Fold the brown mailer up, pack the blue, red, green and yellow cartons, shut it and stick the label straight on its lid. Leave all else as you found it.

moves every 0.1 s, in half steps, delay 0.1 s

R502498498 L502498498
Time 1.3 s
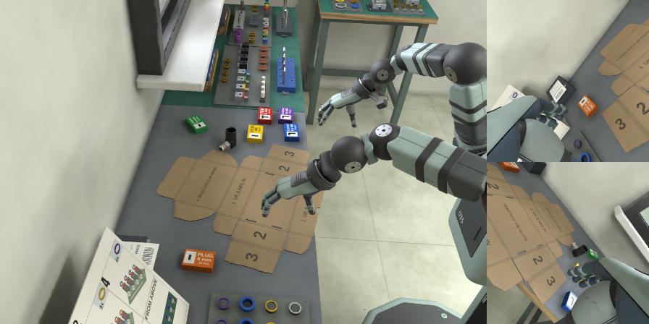C541 R576694520500600500400500510081t513490603i518589604m503590605r489590602e625615468 L529677415500600500599500490081t513510603i518411604m503411605r489410602e607618368

R502494498 L502494498
R502482498e498484502 L502482498e498484502
R502466498e496466502 L502466498e496466502
R502452500e498456502 L502452498e498456502
R502444498e502456498 L502446498e500458504
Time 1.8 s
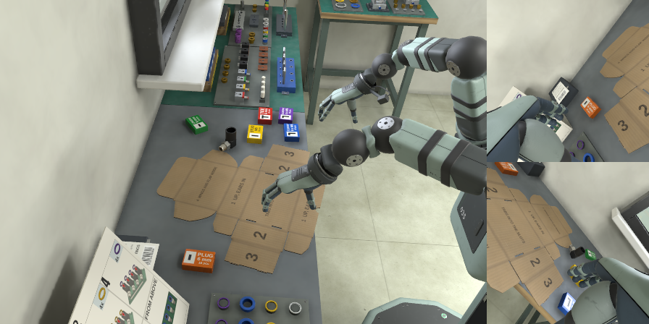C541 R576689520500600500400500510081t513490603i518589604m503590605r489590602e626611468 L529672415500600500600500490081t513510603i518411604m503411605r489410602e607615368

R502448498e502458498 L502450498e500458504
R502454498e498458500 L502456498e498460502
R502456500e498460502 L502456498e498460502
R500458500e498460502 L502458500e498460502
R502460498e496460502 L502460500e498460502
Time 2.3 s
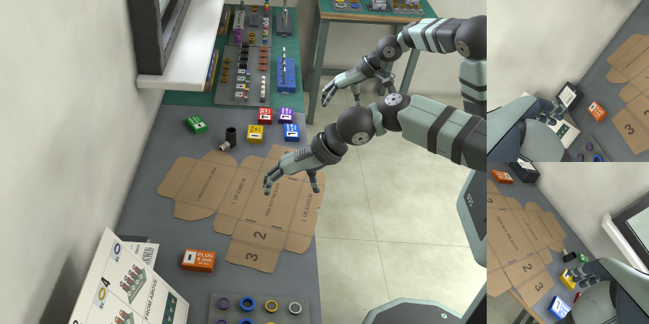C541 R576676520500600500400500510081t513490603i518589604m503590605r489590602e626599467 L529659415500600500600500490081t513510603i518411604m503411605r489410602e608603369

R502468498e492462503 L502468498e494462499
R502480498e492472503 L502480498e492472497
hold
hold
hold
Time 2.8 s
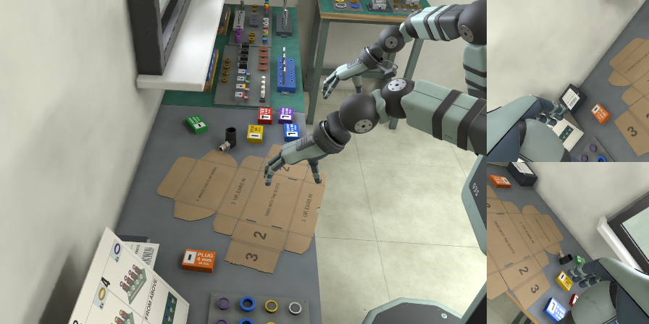C541 R576671520500600500400500510081t513490603i518589604m503590605r489590602e625591468 L529654415500600500599500490081t513510603i518411604m503411605r489410602e607595368

hold
hold
B501496501
B505486502
B509472504
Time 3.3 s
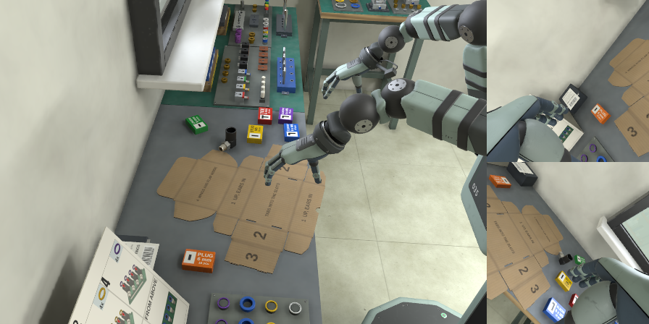C541 R576670521500600501400500510081t513490603i518589604m503590605r489590602e625591468 L529653416500600500600500490081t513510603i518411604m503411605r489410602e607595369

B514460506
B517450507
B519444508
B520442508
B519445508
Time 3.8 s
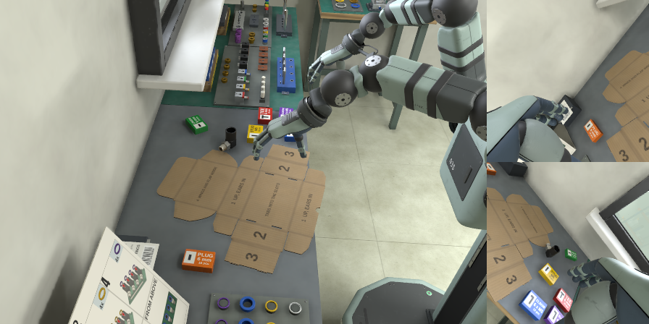C541 R567671544500600500400500507081t513490603i518589604m503590605r489590602e619591490 L523654438500600500600500493081t513510603i518411604m503411605r489410602e603595390

B517451507
B514460506
B510472504
B505485502
hold
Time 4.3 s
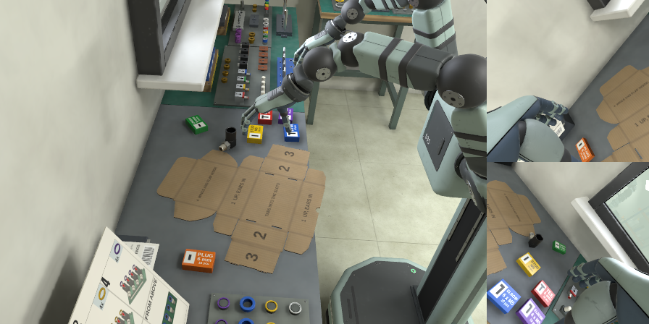C541 R559671564500600500400500505081t513490603i518589604m503590605r489590602e611591513 L517654457500600499600500495081t513510603i518411604m503411605r489410602e598595412

hold
hold
hold
hold
hold
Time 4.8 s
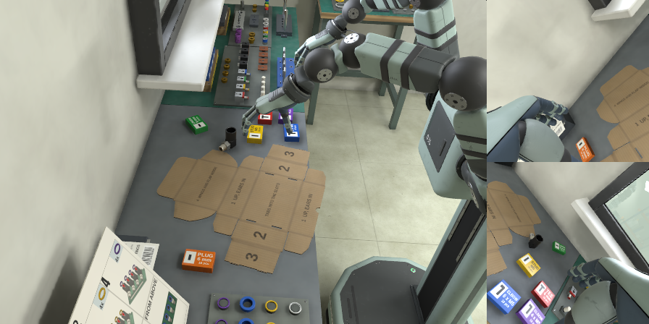C541 R560670563500600501400500505081t513490603i518589604m503590605r489590602e611591514 L518653456500600500600500495081t513510603i518411604m503411605r489410602e598595414

hold
hold
hold
hold
Lt506497501i500497499m500499500
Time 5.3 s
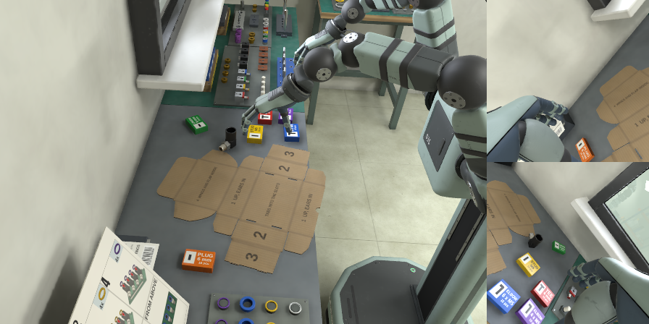C541 R560670564500600500400500505081t513490603i518589604m503590605r489590602e611591514 L517653457500600500600500495081t513510603i518411604m503411605r489410602e597595414

Lt531478501i501492497m500492499r500497499
Lt549452489i503479488m500481496r499490496
Lt544430472i504473481m500470487r497477487
Lt512423460i504476481m500470483r496474483
Lt491444467i502485486m500483489r497483488
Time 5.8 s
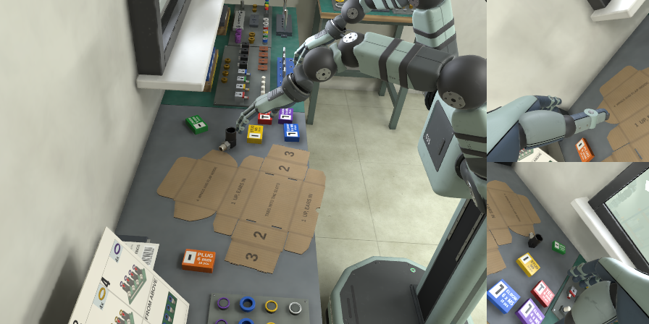C541 R559670564500600500400500505081t513490603i518589604m503590605r489590602e611591514 L517653457500600500600500495058t565459590i521388591m503387598r488395595e597595414

Lt483468480i501497497m500492493r498492493
Lt489489494i501500500r499496497
Lt494500504i501508508m500524514r500507506
Lt491509511i502516513m501570511r503549517
Lt485515514i502522516m501590478r506583494
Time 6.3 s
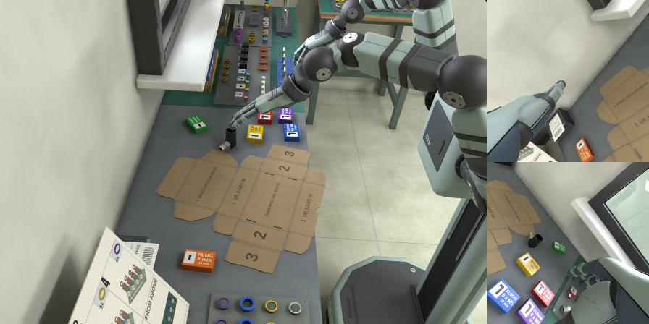C541 R559670564500600500400500505081t513490603i518589604m503590605r489590602e611591514 L517653457500600500600500495019t550416566i523384587m503386597r485385589e597595414

Lt480515511i502516510m501568454r506576460
Li501510505r504542448
Lt490506502i500507503
Lt497502500
Lt499503501i499503501m500499495
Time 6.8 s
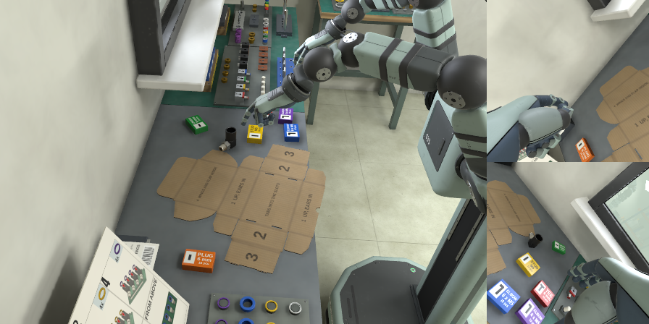C541 R559670564500600500400500505081t513490603i518589604m503590605r489590602e611591514 L517653457500600500600500495000t528432579i525406601m504467558r492469551e597595414

Rt506503501i500503499m500501500 Lt500502500r500500499
Rt531522501i501508497m500508499r500503499
Rt549548489i503521488m500519496r499511496
Rt544570472i504527481m500530487r497524487
Rt512577460i504524481m500529483r496526483
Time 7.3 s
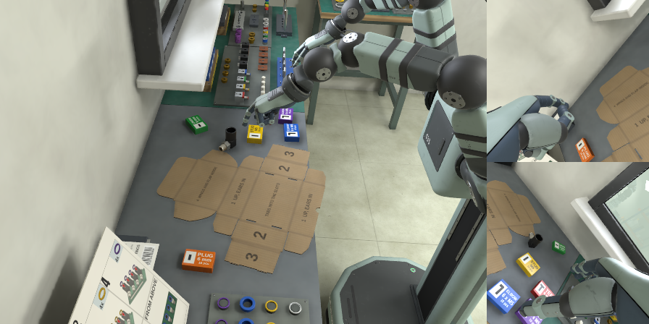C541 R559670564500600500400500505078t540507604i519596601m503598605r489593601e611591514 L517653457500600500600500495000t527434579i524408602m504466554r492468550e597595414

Rt491556467i502515486m500517489r497519486
Rt483532481i501503497m500508493r498508494
Rt489511494i501500500
Rt493499504i501492508m501477514r500488509
Rt492491511i502484513m501430511r503448516
